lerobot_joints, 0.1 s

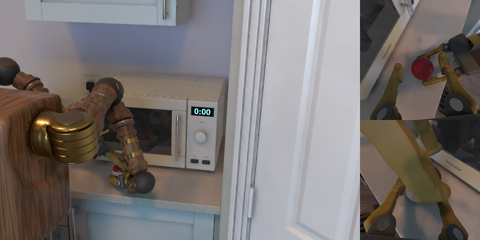R joints 100 -14 -24 121 -41 102 -173, 438 -174 33, 67 66 -35, 70 -71 0, 57. L joints 104 -3 59 103 -142 -40 -88, 440 -171 95, 46 -55 -69, -77 -64 -1, 80. Torso joints 484. Camera -713 -707 682, 91 25 -32, 28 -96 2
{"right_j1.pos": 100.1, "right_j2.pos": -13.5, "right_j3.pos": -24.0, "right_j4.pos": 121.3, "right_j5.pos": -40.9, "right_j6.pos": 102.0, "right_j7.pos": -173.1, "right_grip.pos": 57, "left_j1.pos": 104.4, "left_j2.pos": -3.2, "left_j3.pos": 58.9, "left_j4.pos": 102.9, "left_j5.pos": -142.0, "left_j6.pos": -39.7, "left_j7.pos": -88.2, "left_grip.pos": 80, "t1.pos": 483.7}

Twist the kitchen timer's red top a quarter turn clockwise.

{"right_j1.pos": 100.1, "right_j2.pos": -13.5, "right_j3.pos": -24.0, "right_j4.pos": 121.4, "right_j5.pos": -40.9, "right_j6.pos": 102.1, "right_j7.pos": -173.1, "right_grip.pos": 47, "left_j1.pos": 100.7, "left_j2.pos": -3.4, "left_j3.pos": 58.5, "left_j4.pos": 100.9, "left_j5.pos": -144.8, "left_j6.pos": -40.1, "left_j7.pos": -88.6, "left_grip.pos": 80, "t1.pos": 483.8}
